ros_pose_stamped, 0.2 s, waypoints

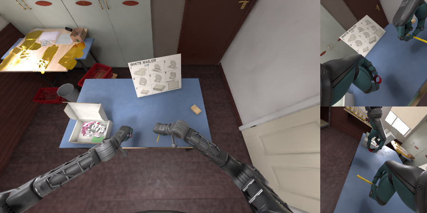R 375 3 894, 0 1 -100, 34 94 1, 0, tips 17 38 106, 19 54 107, 6 44 65, -10 42 58. L 365 205 901, 5 0 -100, -96 26 -5, 17, tips 15 -28 124, 24 -64 126, 6 -57 125, -10 -43 57. Base. Head 0 64. Camera 222 0 1621, 44 0 -90, 0 -100 0
right_pose: {position: {x: 0.3747, y: 0.0029, z: 0.8936}, orientation: {x: -0.172, y: -0.985, z: -0.004, w: 0.003}}
right_gripper: {position: 0.0000}
right_thumb: {thumb_x: 0.0175, thumb_y: 0.0376, thumb_z: 0.1058}
right_index: {index_x: 0.0193, index_y: 0.0535, index_z: 0.1072}
right_middle: {middle_x: 0.0065, middle_y: 0.0437, middle_z: 0.0647}
right_ring: {ring_x: -0.0101, ring_y: 0.0416, ring_z: 0.0578}
left_pose: {position: {x: 0.3655, y: 0.2050, z: 0.9014}, orientation: {x: -0.609, y: 0.792, z: -0.017, w: 0.021}}
left_gripper: {position: 0.0175}
left_thumb: {thumb_x: 0.0150, thumb_y: -0.0281, thumb_z: 0.1245}
left_index: {index_x: 0.0241, index_y: -0.0642, index_z: 0.1257}
left_middle: {middle_x: 0.0063, middle_y: -0.0569, middle_z: 0.1251}
left_ring: {ring_x: -0.0100, ring_y: -0.0428, ring_z: 0.0570}
base: {forward: 0.0000, left: 0.0000, turn_left: 0.000}
head: {pan: -0.001, tilt: 1.116}

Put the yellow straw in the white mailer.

right_pose: {position: {x: 0.3748, y: 0.0033, z: 0.8934}, orientation: {x: -0.172, y: -0.985, z: -0.004, w: 0.003}}
right_gripper: {position: 0.0004}
right_thumb: {thumb_x: 0.0184, thumb_y: 0.0408, thumb_z: 0.1043}
right_index: {index_x: 0.0198, index_y: 0.0506, index_z: 0.1057}
right_middle: {middle_x: 0.0064, middle_y: 0.0437, middle_z: 0.0646}
right_ring: {ring_x: -0.0101, ring_y: 0.0417, ring_z: 0.0577}
left_pose: {position: {x: 0.3656, y: 0.2055, z: 0.9016}, orientation: {x: -0.609, y: 0.792, z: -0.017, w: 0.021}}
left_gripper: {position: 0.0025}
left_thumb: {thumb_x: 0.0165, thumb_y: -0.0361, thumb_z: 0.1226}
left_index: {index_x: 0.0229, index_y: -0.0572, index_z: 0.1237}
left_middle: {middle_x: 0.0063, middle_y: -0.0558, middle_z: 0.1239}
left_ring: {ring_x: -0.0099, ring_y: -0.0428, ring_z: 0.0569}
base: {forward: -0.0011, left: 0.0641, turn_left: 0.000}
